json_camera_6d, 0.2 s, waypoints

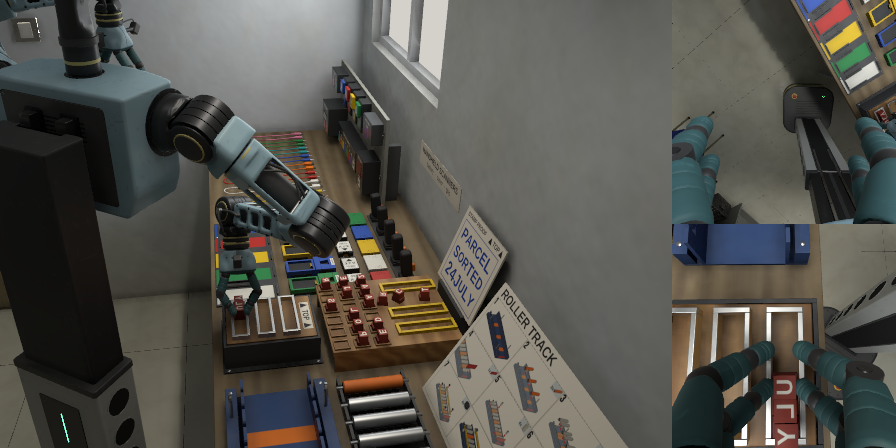R -217 190 1415, 5 100 4, -98 6 -17, 14, tips 19 -15 131, 19 15 131, -19 16 131, -19 -15 131. L -520 -340 1499, -2 87 49, 91 22 -36, 112, tips 19 66 131, 19 -66 131, -19 -66 131, -19 66 131. Base. Camera 911, 2 -87 -49
{"right": {"position": [-0.217, 0.190, 1.415], "rotation": [0.172, 0.033, -0.985, -0.984, 0.055, -0.170], "gripper": 0.014, "thumb": [0.019, -0.015, 0.131], "index": [0.019, 0.015, 0.131], "middle": [-0.019, 0.016, 0.131], "ring": [-0.019, -0.015, 0.131]}, "left": {"position": [-0.520, -0.340, 1.499], "rotation": [0.420, -0.434, 0.797, 0.907, 0.220, -0.359], "gripper": 0.112, "thumb": [0.019, 0.066, 0.131], "index": [0.019, -0.066, 0.131], "middle": [-0.019, -0.066, 0.131], "ring": [-0.019, 0.066, 0.131]}, "base": [0.000, 0.000, 0.000]}

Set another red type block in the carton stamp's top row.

{"right": {"position": [-0.218, 0.191, 1.415], "rotation": [0.169, 0.036, -0.985, -0.984, 0.063, -0.166], "gripper": 0.014, "thumb": [0.019, -0.015, 0.131], "index": [0.019, 0.015, 0.131], "middle": [-0.019, 0.005, 0.127], "ring": [-0.019, -0.005, 0.127]}, "left": {"position": [-0.520, -0.340, 1.498], "rotation": [0.421, -0.435, 0.796, 0.907, 0.221, -0.359], "gripper": 0.112, "thumb": [0.019, 0.066, 0.131], "index": [0.019, -0.066, 0.131], "middle": [-0.019, -0.066, 0.131], "ring": [-0.019, 0.066, 0.131]}, "base": [0.000, 0.000, 0.000]}
